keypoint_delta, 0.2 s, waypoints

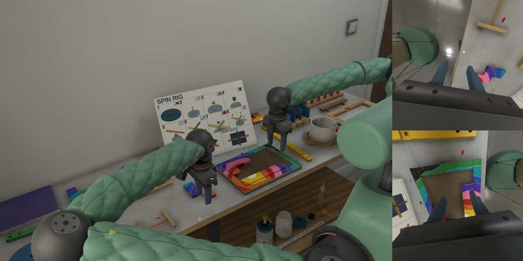R 266 787 1209, 0 100 0, 59 0 -80, 55. L -32 777 912, 0 100 0, -51 0 86, 45. Base. Camera 889, -4 50 87, 100 7 0

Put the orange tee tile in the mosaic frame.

R513496563490500493514499515 L500500501502501496498501504 B500500500
